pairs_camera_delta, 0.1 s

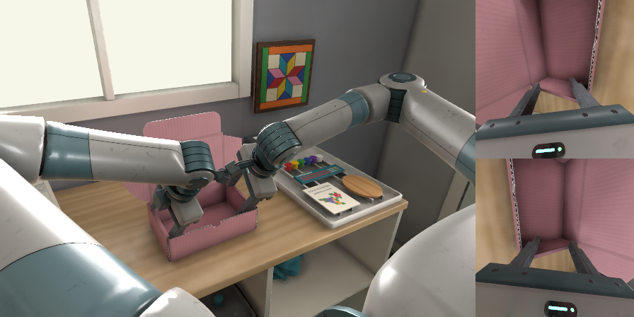R -4 103 838, -33 52 79, -29 -85 44, 76. L -176 149 749, -38 53 76, 48 81 -33, 77. Base. Camera 534, 1 -89 -46

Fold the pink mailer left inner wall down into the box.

R: position x=+5 y=+13 z=+9 rotation rx=-2.7 ry=+0.1 rz=-2.1 grip=-2 | L: position x=-4 y=+17 z=+8 rotation rx=-3.0 ry=+0.2 rz=-0.9 grip=-2 | base forward=+0 left=+0 turn_left=+0.0
